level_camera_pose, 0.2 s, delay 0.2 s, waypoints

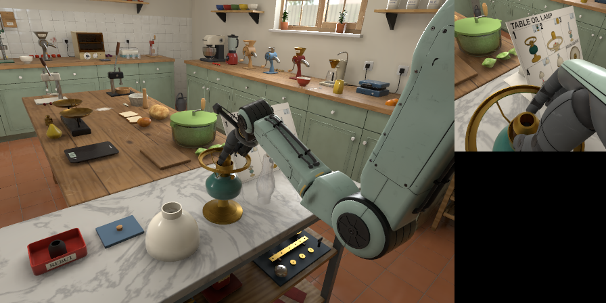R 13 393 827, -45 86 22, 44 1 90, 21, tips 20 28 149, 20 82 150, 8 54 76, -13 51 67. Camera 614, 2 41 91, 100 -4 0
R503598457455586522544501590021t500500500i500500500m500500500r500500500

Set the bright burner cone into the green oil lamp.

R503600457455586522544501590005t500505499i501495499m500499501r500499501
